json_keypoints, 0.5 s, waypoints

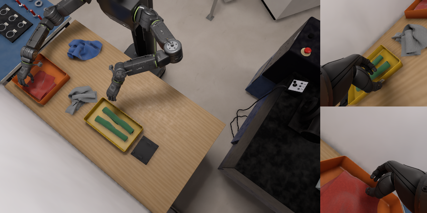R 769 -263 905, 33 11 -94, 94 0 33, 26, tips 13 20 105, 18 58 105, 3 59 105, -11 59 102, -23 61 92. L 543 266 970, 0 0 -100, -100 9 0, 29, tips 13 -19 104, 18 -60 105, 3 -60 105, -11 -60 102, -23 -62 92. Base. Camera 734 724 2095, -24 -16 -96, -55 84 0
{"right": {"points": [729.3, -276.5, 1017.0, 747.0, -262.7, 896.9, 790.3, -262.8, 912.1], "thumb": [12.6, 20.2, 104.5], "index": [17.6, 58.5, 105.3], "middle": [3.2, 58.8, 105.2], "ring": [-10.7, 59.0, 101.9], "little": [-23.2, 60.6, 91.7]}, "left": {"points": [542.9, 266.6, 1090.3, 518.7, 268.3, 970.3, 567.2, 264.2, 970.3], "thumb": [12.9, -18.7, 104.3], "index": [18.0, -60.0, 105.0], "middle": [3.2, -60.0, 105.2], "ring": [-10.7, -60.2, 101.9], "little": [-23.3, -61.8, 91.6]}, "base": [0.0, 0.0, 0.000]}

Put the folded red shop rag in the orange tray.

{"right": {"points": [699.1, -278.3, 1049.0, 702.3, -264.3, 927.6, 747.4, -265.7, 937.4], "thumb": [12.6, 20.3, 104.5], "middle": [3.2, 59.3, 105.3], "ring": [-10.5, 58.7, 102.3], "little": [-23.5, 61.1, 92.1]}, "left": {"points": [542.7, 266.7, 1090.3, 518.3, 268.5, 970.2, 567.2, 264.3, 970.3], "thumb": [12.3, -18.9, 104.0], "index": [18.0, -60.0, 104.7], "middle": [2.9, -60.1, 105.1], "ring": [-10.7, -60.6, 101.9], "little": [-23.1, -60.5, 91.8]}, "base": [0.2, -0.1, 0.000]}
